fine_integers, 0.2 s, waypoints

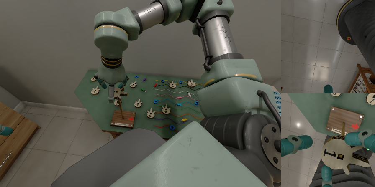R 407 -120 244, 17 12 -98, -83 -52 -21, 56, tips 0 -34 139, 33 16 140, -33 17 141. L 347 241 340, 0 0 -100, 0 -100 0, 142, tips 0 82 147, 71 -41 147, -71 -41 147. Base. Head -34 50. Camera 88 -43 598, 53 -36 -77, -56 -83 0
40667,-11979,24438,-25820,14323,-1350,5573,0,-3358,13943,3310,1601,14046,-3323,1683,14053,34729,24077,33968,31408,13,7,14210,0,8200,14657,7109,-4105,14653,-7109,-4104,14653,0,0,0,-5986,8768

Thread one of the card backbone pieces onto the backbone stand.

40736,-11981,22934,-26486,14692,-792,4091,0,-3355,13944,2713,1551,13932,-2714,1567,13932,34758,24077,33958,31408,15,-2,14210,0,8202,14656,7109,-4105,14653,-7109,-4104,14653,2,-9,-1,-5986,8768
